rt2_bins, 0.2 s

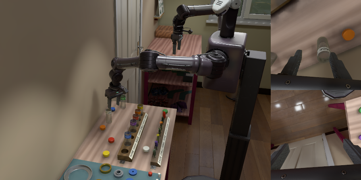R 398 -321 366, 0 0 -100, 0 100 0, 110. L 629 200 130, 13 -5 -99, 39 92 0, 56. Base. Camera -45 1392 912, 36 -82 -44, -91 -41 1

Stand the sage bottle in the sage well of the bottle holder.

0 128 128 128 128 128 128 0 147 135 122 126 124 137 126 128 128 128
